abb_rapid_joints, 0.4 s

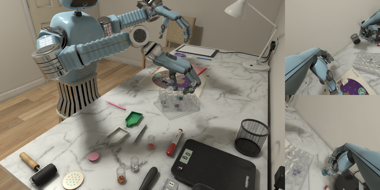R joints 89 59 -52 87 68 -60 30, 736 -107 161, -1 4 -100, 94 34 0, 21, tips 16 69 128, 25 107 128, 6 106 127, -11 102 123, -27 104 106. L joints 97 77 -43 121 71 -92 64, 580 160 275, 0 0 -100, -100 0 0, 108, tips 16 -23 126, 25 -155 127, 6 -155 127, -11 -156 122, -28 -156 103. Torso joints 214. Camera 918 -704 483, -44 74 -51, 86 51 1
T_ROB_R: MoveAbsJ [88.5,59.1,-51.9,86.7,67.6,-60.2,30.2], vmax, fine, tool0;
T_ROB_R: g_MoveTo 21.2;
T_ROB_R: Set_thumb [16.1,68.9,127.6];
T_ROB_R: Set_index [25.3,107.1,127.7];
T_ROB_R: Set_middle [6.4,106.0,126.8];
T_ROB_R: Set_ring [-11.0,101.8,122.9];
T_ROB_R: Set_little [-27.5,104.3,106.4];
T_ROB_L: MoveAbsJ [97.2,77.3,-43.2,120.7,70.6,-91.7,63.7], vmax, fine, tool0;
T_ROB_L: g_MoveTo 108.0;
T_ROB_L: Set_thumb [16.2,-22.9,126.4];
T_ROB_L: Set_index [24.8,-155.2,127.3];
T_ROB_L: Set_middle [6.5,-155.2,127.3];
T_ROB_L: Set_ring [-11.3,-155.9,122.4];
T_ROB_L: Set_little [-27.9,-155.7,103.1];
Set_torso [213.8];

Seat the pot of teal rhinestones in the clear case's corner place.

T_ROB_R: MoveAbsJ [93.6,45.7,-55.9,76.2,60.7,-58.5,34.6], vmax, fine, tool0;
T_ROB_R: g_MoveTo 19.3;
T_ROB_R: Set_thumb [16.2,69.9,127.0];
T_ROB_R: Set_index [25.1,106.1,127.5];
T_ROB_R: Set_middle [6.4,106.2,126.6];
T_ROB_R: Set_ring [-11.0,101.8,122.8];
T_ROB_R: Set_little [-27.4,104.3,106.4];
T_ROB_L: MoveAbsJ [97.6,77.3,-43.0,120.6,71.0,-91.9,63.6], vmax, fine, tool0;
Set_torso [211.7];
